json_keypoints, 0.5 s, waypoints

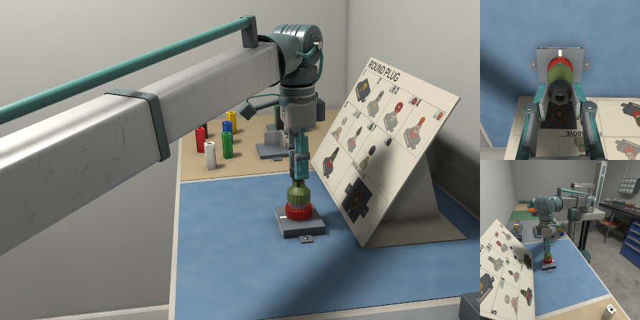R 741 -641 1005, 0 0 -100, 100 4 0, 32. Camera -78 -467 1348, 93 -7 -36, -10 -99 -6
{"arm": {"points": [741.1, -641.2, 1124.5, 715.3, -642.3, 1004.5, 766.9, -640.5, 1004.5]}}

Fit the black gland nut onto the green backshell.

{"arm": {"points": [741.2, -640.0, 1109.9, 717.8, -641.5, 990.1, 763.4, -640.1, 989.8]}}
